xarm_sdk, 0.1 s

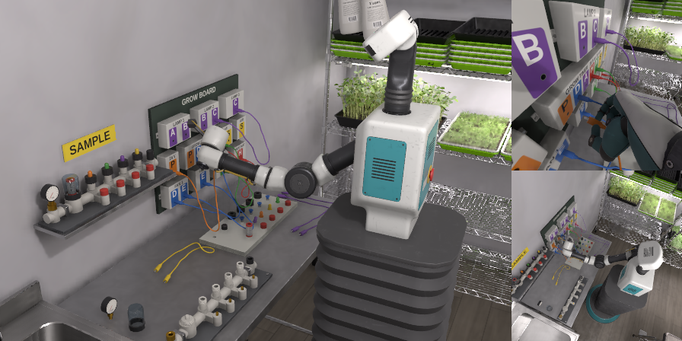R 667 -202 222, 52 -3 -86, -5 -100 0, 1, tips 18 34 106, 19 56 108, 7 45 62, -11 44 55, -22 42 50. Base. Camera -262 1279 975, 41 -82 -40, -90 -44 0
arm.set_servo_cartesian([666.9, -202.0, 221.7, -179.8, -31.1, -3.2])
arm.set_gripper_position(9)
arm.move_thumb(17.6, 34.4, 106.1)
arm.move_index(18.5, 55.6, 108.0)
arm.move_middle(6.7, 45.3, 62.0)
arm.move_ring(-10.7, 43.6, 55.3)
arm.move_little(-22.1, 42.0, 50.2)
base.move(0.0, 0.0, 0.0)

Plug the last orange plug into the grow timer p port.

arm.set_servo_cartesian([678.8, -201.8, 211.0, -179.8, -32.5, -5.2])
arm.set_gripper_position(0)
arm.move_thumb(19.5, 46.5, 100.1)
arm.move_index(21.6, 43.6, 100.4)
arm.move_middle(6.7, 45.3, 62.4)
arm.move_ring(-10.8, 43.7, 55.6)
arm.move_little(-21.4, 42.0, 50.8)
